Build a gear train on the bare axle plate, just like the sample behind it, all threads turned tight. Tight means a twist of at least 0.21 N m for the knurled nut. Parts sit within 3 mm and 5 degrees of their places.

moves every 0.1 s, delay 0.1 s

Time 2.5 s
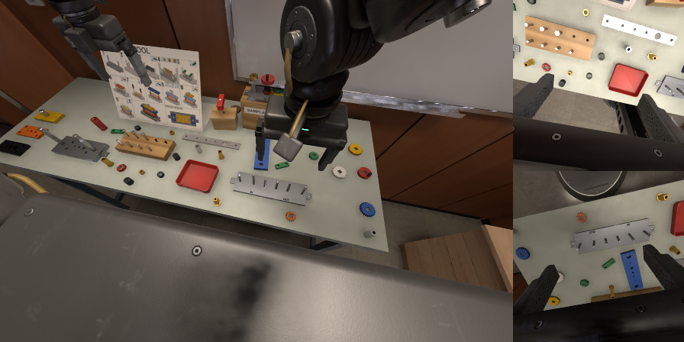C560 R517574293500600500402500519110e578489294 L414568350500600500598500481110e386487295 E512560

hold
R500498500 L500498500
R500493500e500493500 L500493500e500493500
R500486500e500486500 L500486500e500486500
R501479499e500479500 L501479499e500479500
R501474499e501476498 L501474499e501476499
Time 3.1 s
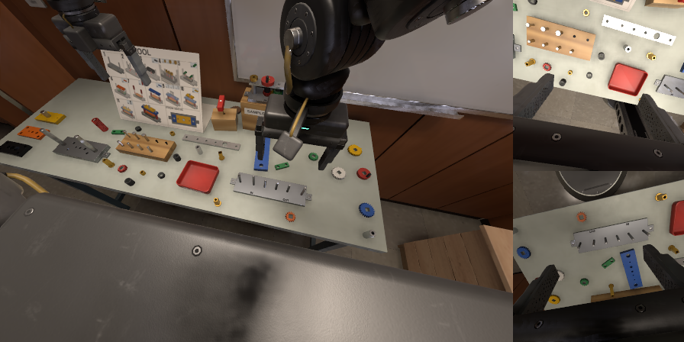C560 R517573293500600500402500519110e578489293 L414568350500600500598500481110e386486295 E512560

R500472500e501474497 L500471500e502474498
R500474500e500476498 L500474500e501476499
R500477500e500478500 L500477500e500478500
R500478500e500478501 L500478500e499478500
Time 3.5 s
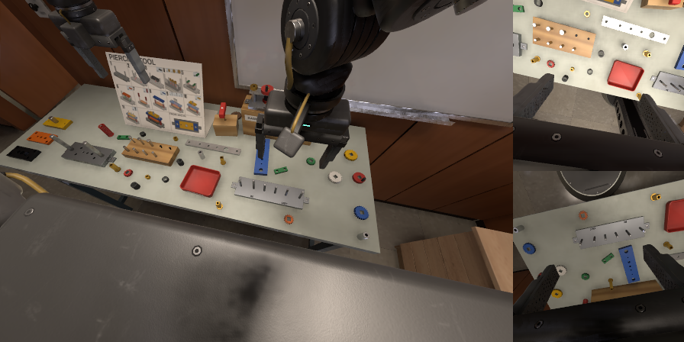C560 R517572293500600500402500519110e578487293 L414566350500600500598500481110e386485295 E512560

R500478500e500478501 L500478500e499478500
R500479500e500478501 L500479500e500478500
R500479500e500478500 L500479500e500478500
R500478500e500478500 L500478499e500478500
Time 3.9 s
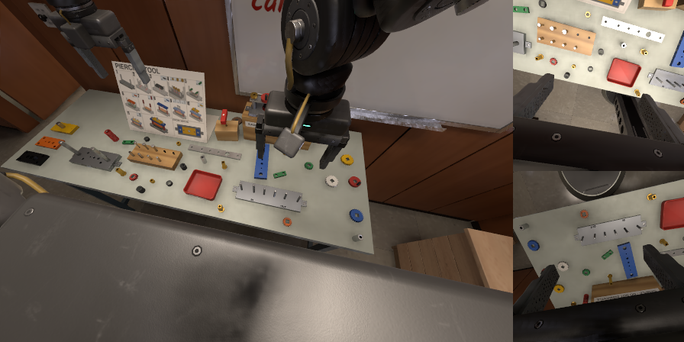C560 R517572293500600500402500519110e578488293 L414566350500600500598500481110e386486294 E512560

R500477500e500477500 L500477500e500478500
R500477500e500478500 L500477500e500478500
R500479500e500479501 L500479500e500479501
R500484499e499481503 L501483500e498481502
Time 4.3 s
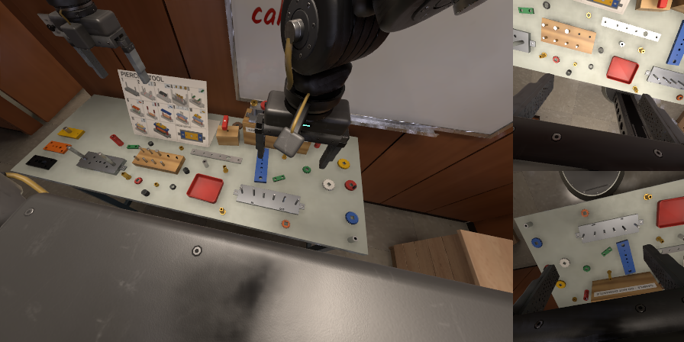C560 R517572293500600500402500519110e578488293 L414566350500600500598500481110e386486294 E512560

R501491499e499487503 L501490500e498487502
L500497500
hold
hold
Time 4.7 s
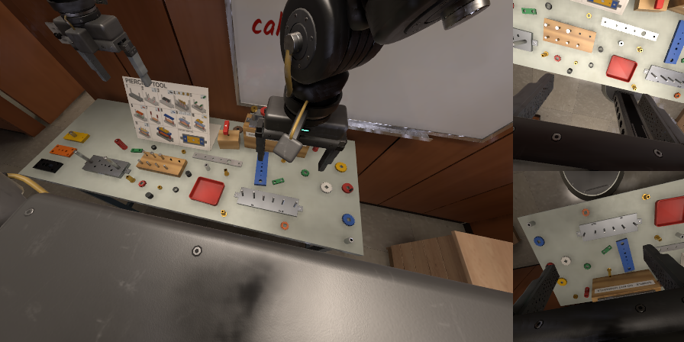C560 R517574293500600500402500519110e578489294 L414568350500600500598500481110e386487295 E512560

hold
R500499500
hold
B495500506
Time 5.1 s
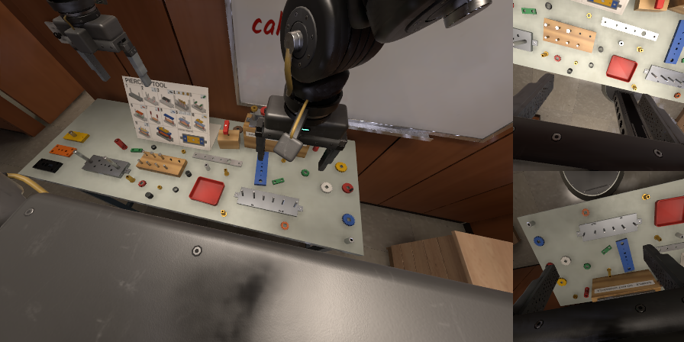C560 R517574293500600500402500519110e578489294 L414568350500600500598500481110e386487295 E512560

B485500517
B473499531
L496497493 B463499543
B454498553
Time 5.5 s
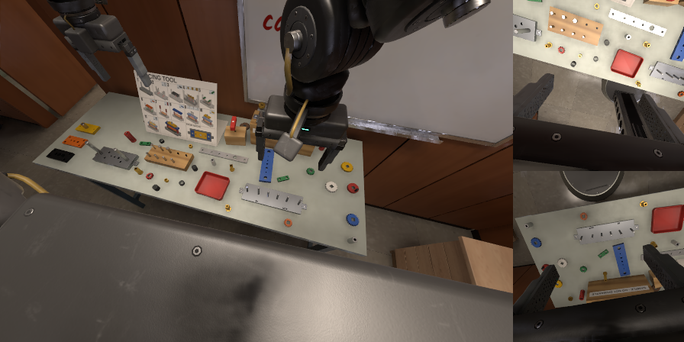C560 R517574292500600499402500519110e579489292 L414568350500600499598500481110e386487297 E511560

R496498493 B446497562
R499499497 B439496570
L500499498 B435496573
L501499498 B432495576
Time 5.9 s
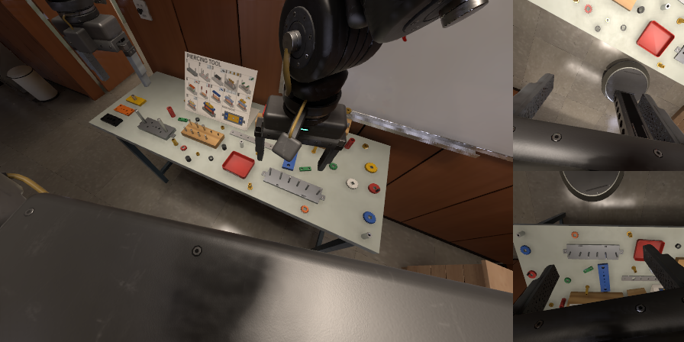C560 R517574293500600500402500519110e581489295 L414568350500600500598500481110e389487301 E512560

B429495580
B430495579
B432495576
B437495572
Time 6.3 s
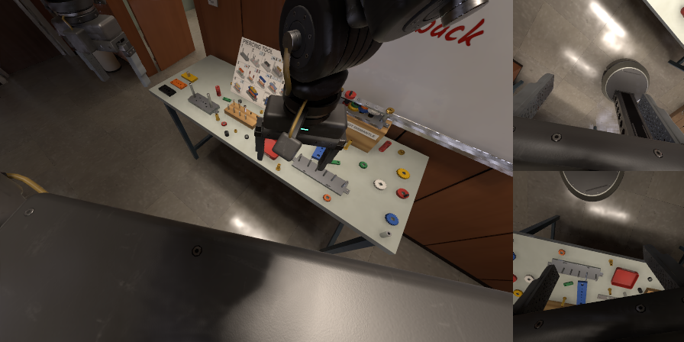C560 R517573293500600500402500519110e581489295 L414568350500600500598500481110e389487301 E512560

B443496564
B452497552
L505500504 B460498543
B470499533
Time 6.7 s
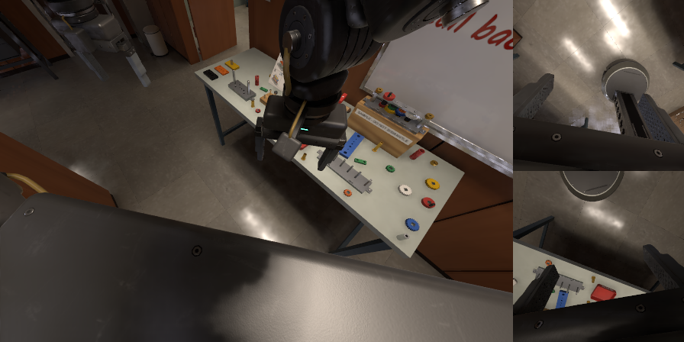C560 R517573293500600500402500519110e580489295 L414568350500600500598500481110e388487300 E512560

L503501504 B481499521
R502501503 B493499510
R503501504 L503501505 B505499507
L504501505 B518500512
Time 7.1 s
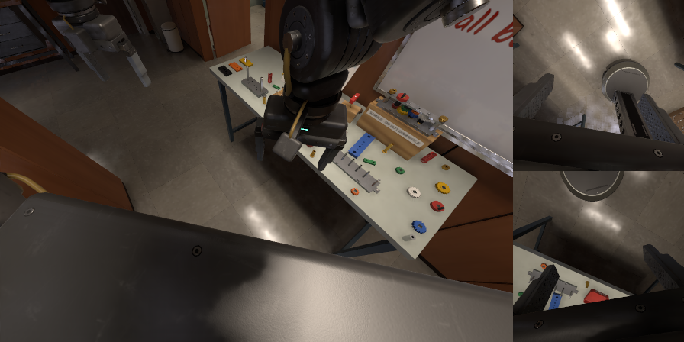C560 R517573293500600500402500519110e579489295 L414568351500600501598500481110e386487296 E512560

B531500523
R500501504 L500502504 B543501532
B553501538
B561502543
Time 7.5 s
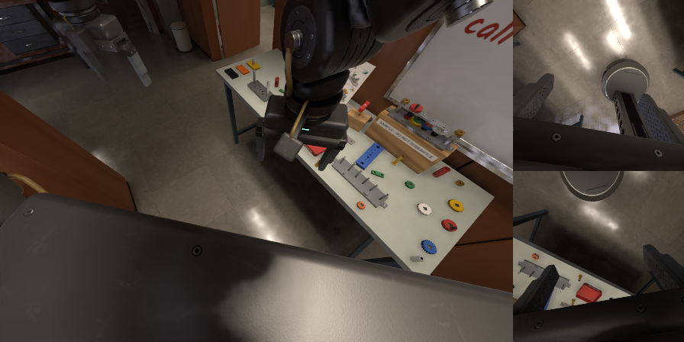C560 R517573293500600500402500519110e578489291 L414567350500600500598500481110e385487295 E512560

B565503545
L500501502 B566503545
R500500500 B566503543
B561502540
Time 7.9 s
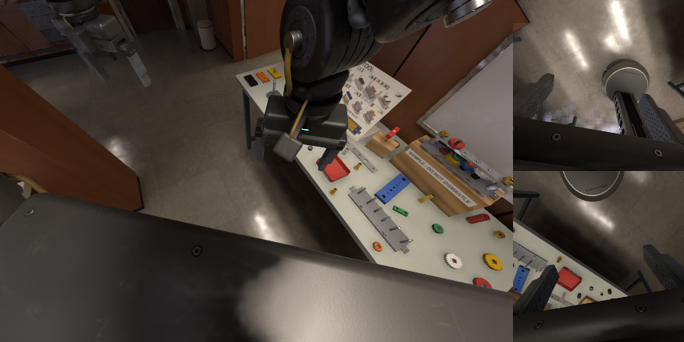C560 R517574293500600500402500519110e578489289 L414568350500600500598500481110e386487293 E512560

B554502536
B545502530
B534501523
B522501513
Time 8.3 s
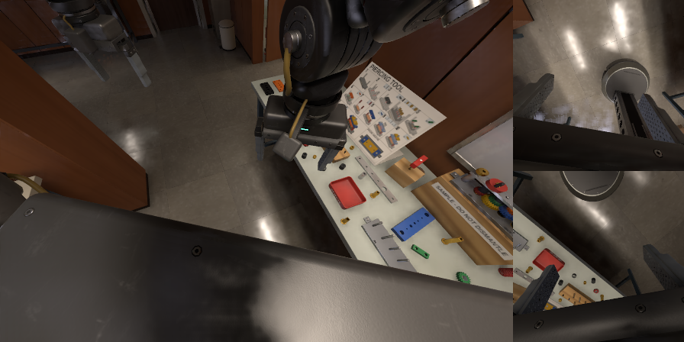C560 R517574292500600499402500519110e578489290 L414568350500600500598500481110e386487293 E512560

R501498495 L502497496
hold
hold
hold
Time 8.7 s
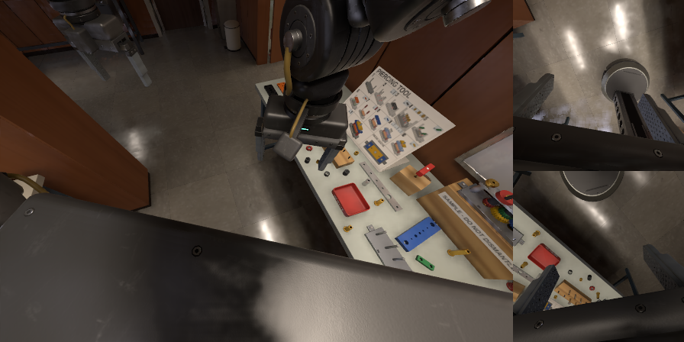C560 R517573293500600500402500519110e578489293 L415568350500600500598500481110e386487295 E512560

hold
R500501503 L499502503
hold
hold
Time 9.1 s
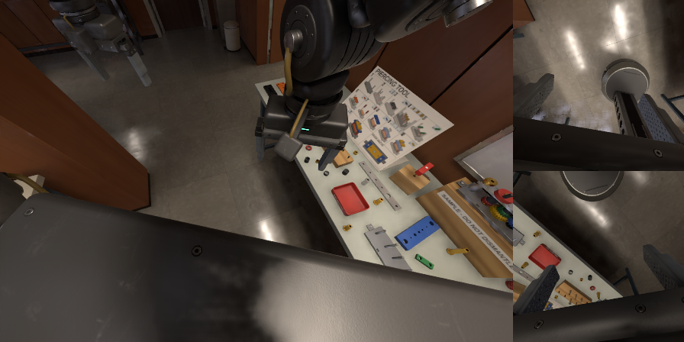C560 R517573293500600500402500519110e578489293 L414568350500600500598500481110e386487295 E512560

hold
hold
hold
E497499
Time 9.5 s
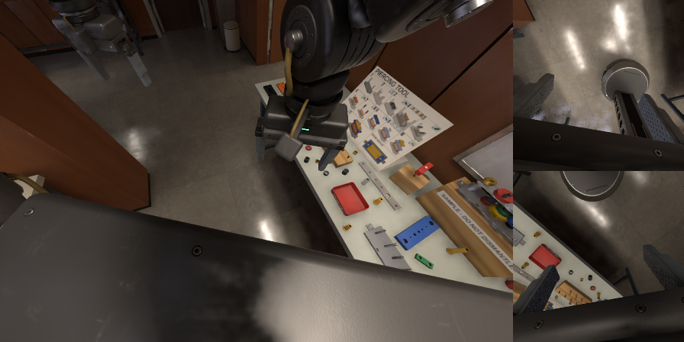C560 R517573293500600500402500519110e578489294 L414568350500600500598500481110e385487295 E512560

E479493
E449482
E415470
E390461
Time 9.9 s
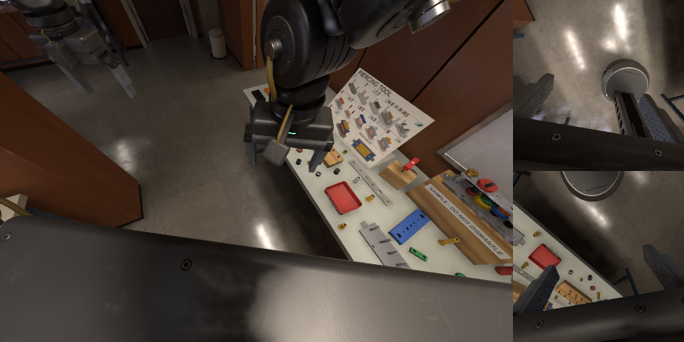C557 R506575294500600500400500502110e566490304 L395569334500600500600500498110e376488274 E502557

E382458
E392462
E422472
hold
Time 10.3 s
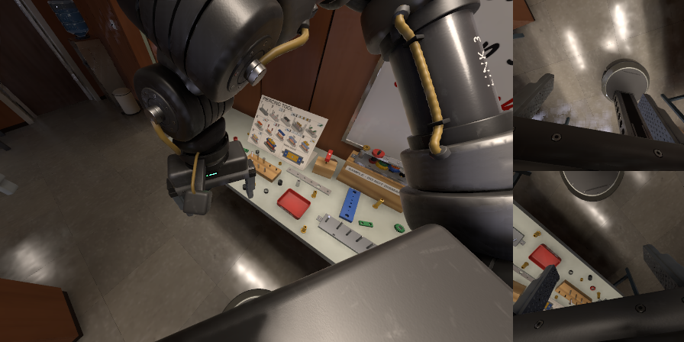C547 R476579287500600500409500458110e525494324 L359573274500600500591500542110e368492212 E476547

hold
hold
hold
hold
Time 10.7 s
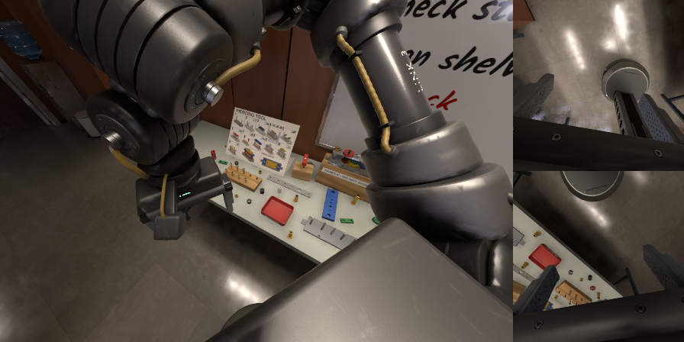C546 R472579285500600500412500452110e519495325 L356574265500600500588500548110e369492204 E472546

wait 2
R507507507500505500460
R515515515500511500460
R524525526500518500460
R529531532500523500500
